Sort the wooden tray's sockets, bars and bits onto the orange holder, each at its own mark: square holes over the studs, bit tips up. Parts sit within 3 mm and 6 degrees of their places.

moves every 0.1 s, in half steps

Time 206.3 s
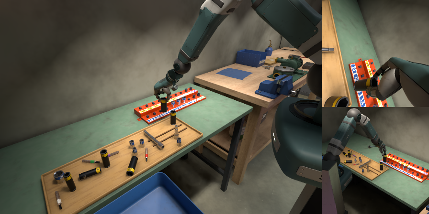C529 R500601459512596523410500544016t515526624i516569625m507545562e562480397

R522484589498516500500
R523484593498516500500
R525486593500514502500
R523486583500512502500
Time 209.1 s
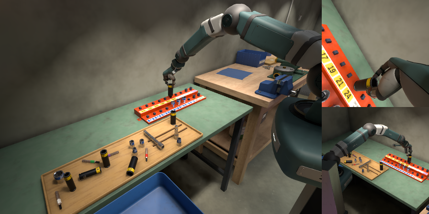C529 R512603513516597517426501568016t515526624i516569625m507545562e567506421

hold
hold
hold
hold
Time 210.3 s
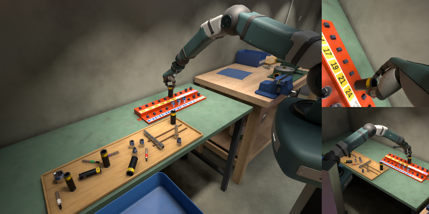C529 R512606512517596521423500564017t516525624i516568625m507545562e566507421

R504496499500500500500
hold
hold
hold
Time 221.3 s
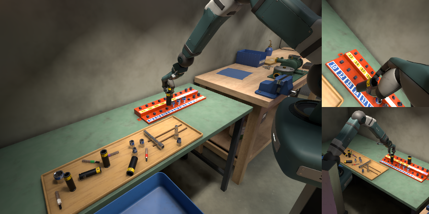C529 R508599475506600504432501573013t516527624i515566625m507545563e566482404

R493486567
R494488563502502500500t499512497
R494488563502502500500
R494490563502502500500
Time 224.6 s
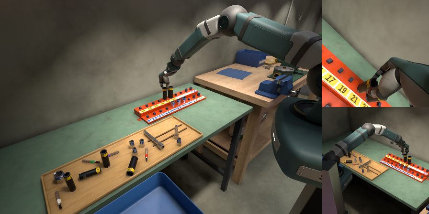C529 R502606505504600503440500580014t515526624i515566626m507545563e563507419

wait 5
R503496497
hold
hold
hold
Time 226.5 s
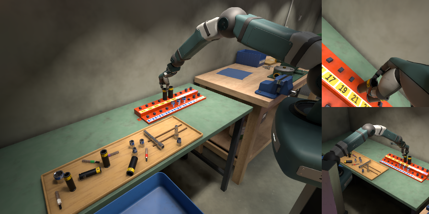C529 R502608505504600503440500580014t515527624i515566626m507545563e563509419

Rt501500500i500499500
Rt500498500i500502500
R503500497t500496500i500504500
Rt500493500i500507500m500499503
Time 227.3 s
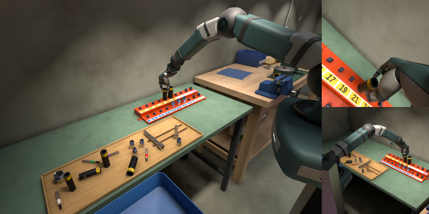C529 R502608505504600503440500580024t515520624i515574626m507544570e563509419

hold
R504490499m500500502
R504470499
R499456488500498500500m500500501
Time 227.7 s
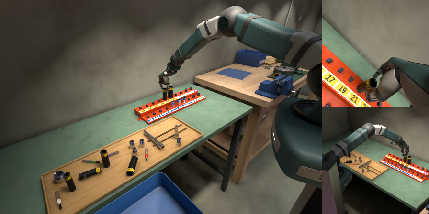C529 R503605505504600503440500580023t515520624i515574625m506544573e563507419

R493454467502494500500
R488466447502490498500
R484480436502488498500
R483492432502486498500
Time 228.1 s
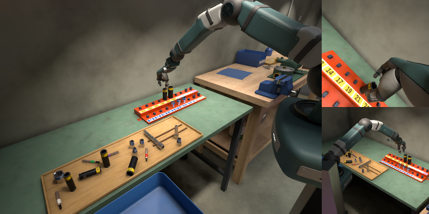C529 R500598496505600504435500576023t515520624i515574625m506543574e563497413

R482500428503484497500
R482504428503484497500
R479506427502486498500
R479506427502486498500
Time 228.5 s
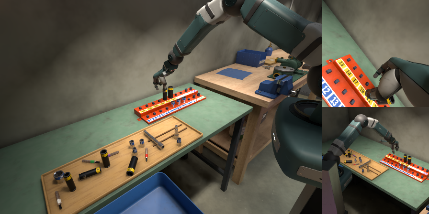C529 R496599482506600507427499569023t515520624i515574625m506543574e561490407

R479508423502482498500
R476510413503480497500
R474512401503478497500
R470514394503476497500
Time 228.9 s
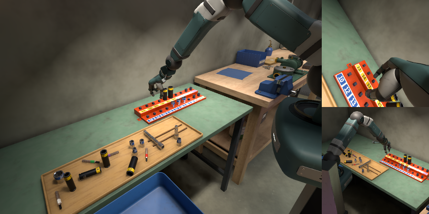C529 R491601464507599511418499558023t515520624i515574625m506543574e558485400

R470514392503474497500
R470514392503474497500
R470512392505474497500
R469514390505474497500
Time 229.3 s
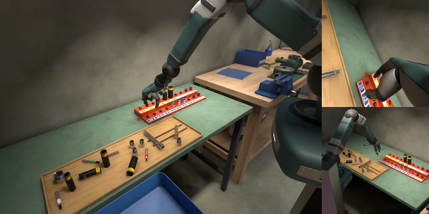C529 R484603442506598516409499541023t515520624i515574625m506543574e554482391

R469514390506472499500
R470514394504474499500
R471512400503474497500
R473512406503476497500
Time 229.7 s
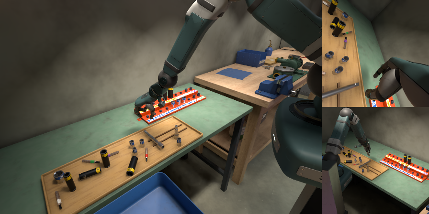C529 R478606421504598521403500522023t515520624i515574625m506543574e549481383

R476512411504478499500
R477516415504478499500
R477516417504478499500
R478520419504480499500
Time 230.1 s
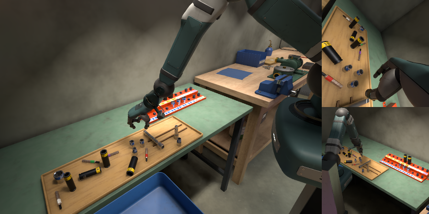C529 R473609404502597524400500506023t515520624i515574625m506543574e545482376

R478524421504480501500
R482530428504482501500
R487538443502486500500
R492538463502492500500
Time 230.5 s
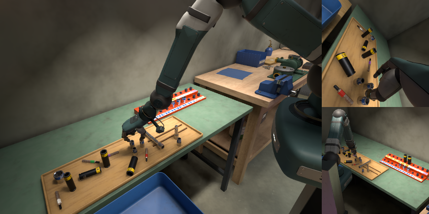C529 R469615391499596527400500493023t515520624i515574625m506543574e540486370

R496530482
R500518492
hold
R501502496
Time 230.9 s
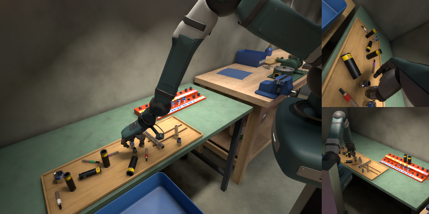C529 R468620389498596527400500491023t515520624i515574625m506543574e538489370

R501500496500500500500
R502500498
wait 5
R499502496
hold
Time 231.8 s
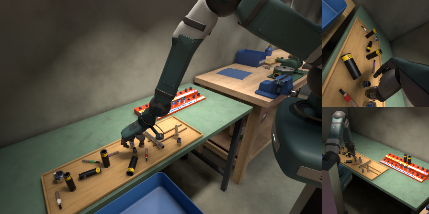C529 R468620389498596527400500491023t515520624i515574625m506543574e537489370

hold
hold
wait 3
R502494498t501505500i500496500
R502490498
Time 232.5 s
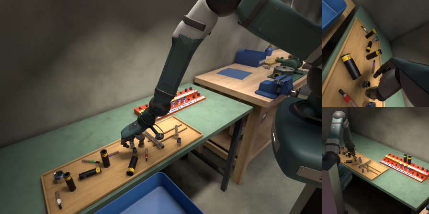C529 R468619389498596527400500491020t515523624i515572625m506543574e538489370

Rt500505500
R503498497i500496500
R503506497i500499500
R502514498t500506499i500495499m500500498
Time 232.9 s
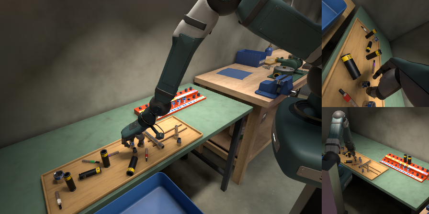C529 R468620389498596527400500491015t515526624i516569625m506543574e538489370

R502518498t500501500i500499500m500500501
R502520498t500504499i500496499m500500499
R502518498t500499500i500501500m500500501
R502516498t500504499i500497499m500500499
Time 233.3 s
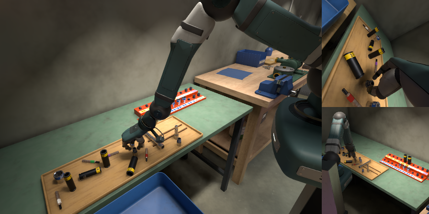C529 R468623389498596527400500491011t515529624i516567624m506543573e536492370

Rt500499501i500502501m500500501
R502504498t500503500i500498500m500500499
Rt501506499i501494499m500500497
Rt500496500i499500500m500500501
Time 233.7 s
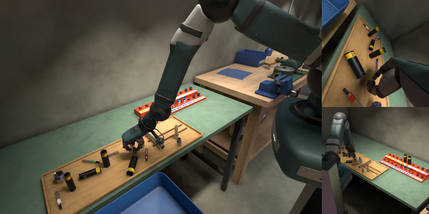C529 R468624389498596527400500491005t516533623i516563624m506543571e536493370

Rt500502501i499499501
hold
Ri500497500
Rt500506500i501495500
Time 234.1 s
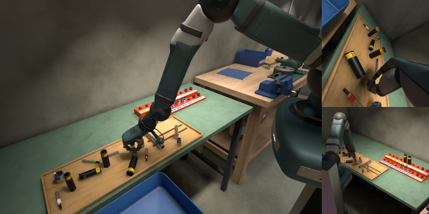C529 R468624389498596527400500491005t515533625i515564625m506543574e536493370

Rt500506500
Rt500502499i500499500
Rt500505498i500496498m500500499
Rt501509496i501491497m500500497
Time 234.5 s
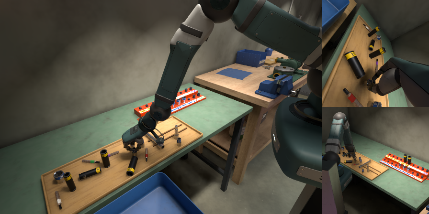C529 R468624389498596527400500491003t515535625i516563625m506543574e536493370

Rt501510497i501490497
Rt501510497m500500497
Rm500500497
Rm500500497
Rm500500497
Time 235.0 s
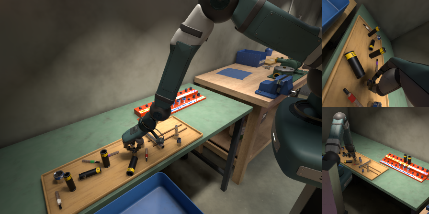C529 R468624389498596527400500491002t515536624i515562625m506543569e536493370

R502496498
R502480498m500500497
R502464502
R504456520500504500500m500500497
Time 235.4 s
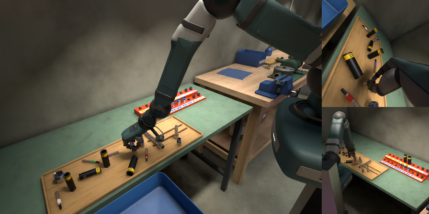C529 R468621389498596527400500491002t515536624i515562625m506544566e537490370

R505456542500510500500
R509466559500512500500
R511476569500514500500m500501498
R510482574500514500500
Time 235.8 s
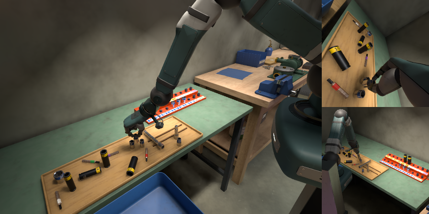C529 R470613400500596527400500500002t515536624i515562625m506544564e542485374

R511486575500514500500
R511490575500514500500
R513492577500514500500
R512492579500514500500
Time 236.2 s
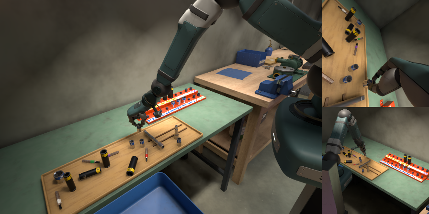C529 R472611416503596526401501510003t515536624i515562625m506545562e544485381

R512494581500514500500
R514494579502514500500
R513494575502512502500
R512496573502512502500
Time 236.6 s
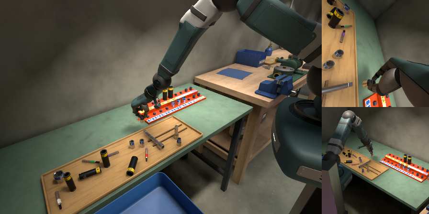C529 R474610432506596526402501520003t515536624i515562625m506545562e547488388

R512498571500512500500
R512498571500512500500
R512502571500512500500
R512508571500510500500
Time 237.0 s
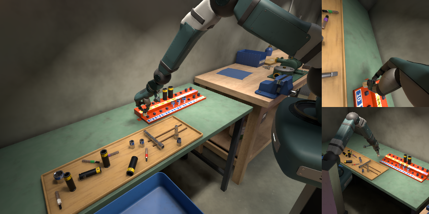C529 R475609446508596525404501528003t515536624i515562625m506545562e548491394

R511512569502510500500
R510524555502508502500
R508532537500506502500
R506530519
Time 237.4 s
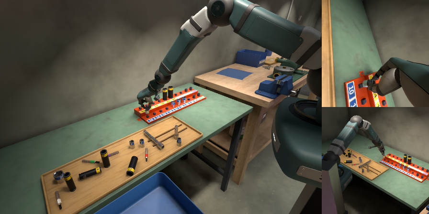C529 R477614459510596525406501534003t515536624i515562625m506545562e548498400

R505522505
R504512499
hold
hold
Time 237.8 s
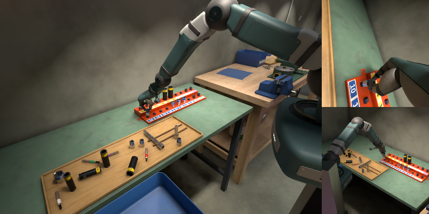C529 R478618460510596525406500535003t515536624i515562625m506545562e547500401

hold
hold
hold
hold
hold
hold
R502498500
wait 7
R503502497502498500500
R503504497
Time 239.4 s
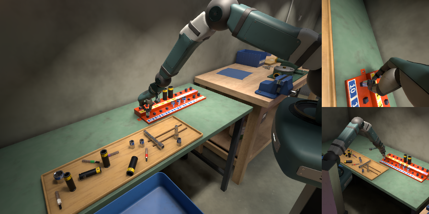C529 R478618460510596526406500534003t515536624i515562625m506545562e547500401

R502506498500500500500
R502508500
R502508500
hold
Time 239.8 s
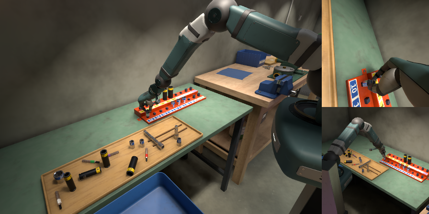C529 R478619460510596525406500534003t515536624i515562625m506545562e547502402

hold
hold
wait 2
R503506497
R503514497
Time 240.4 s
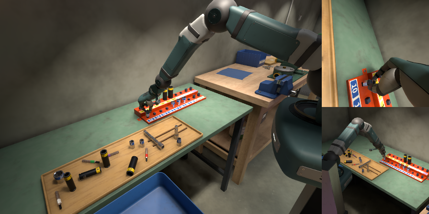C529 R478620460510596526406500534003t515536624i515562625m506545562e547502402

R502514500
R502510500
hold
hold
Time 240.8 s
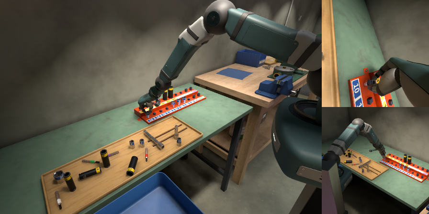C529 R478622460510596526406500534003t515536624i515562625m506545562e546504402

R502500500
hold
hold
Rt501507498i501493498
Rt500502499i500498499
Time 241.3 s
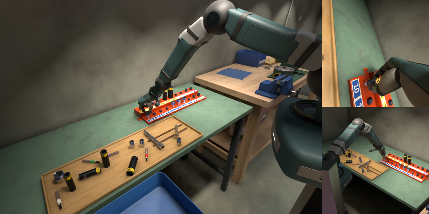C529 R477622460510596526406500534003t515536624i515562625m506545562e546504402

Rt500499500i500501500
Rt500497500i500503500
Rt500495500i500505500
Rt500489500i500509500m500499505
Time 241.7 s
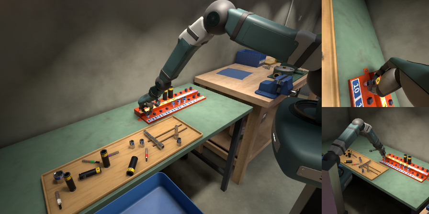C529 R478622460510596525406500534008t515532624i515565625m506545562e546504402

Rt500491500i500506500m500499506
Rt500495500i500501500m500501507
Rm500500506
Rm500500505
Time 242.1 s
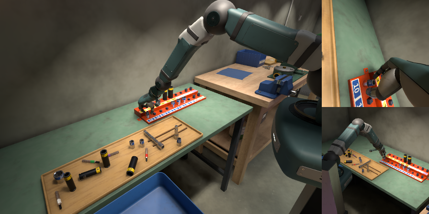C529 R478622460510596525406500534018t515524624i515570625m506544570e546504402

R502498498m500500502
R502482498m500500502
R505464497
R515452482500498500500
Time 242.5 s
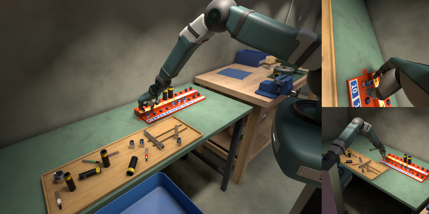C529 R478618460510596526406500534017t515524624i515570625m507544573e547501401

R525452466
R536460451500496500500
R542472441500496500500
R546482439500496500500
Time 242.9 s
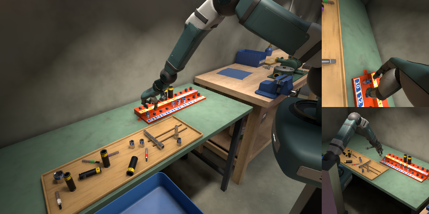C529 R484610450509596526405500532017t515524624i515570625m507544574e551489396

R545488437500496500500
R545492435500494498500
R547492434500494498500
R549494434500494500500
